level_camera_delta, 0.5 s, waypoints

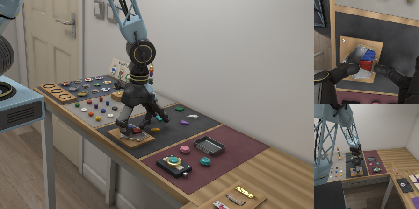R -24 518 971, 2 100 1, 65 -2 76, 33, tips 0 -29 158, 30 123 158, 0 27 160, -30 123 158. Base. Camera 539, 4 39 92, 100 -9 0

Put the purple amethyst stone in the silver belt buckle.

R502492501501499499494t500503499i500498502m500495498r500498502
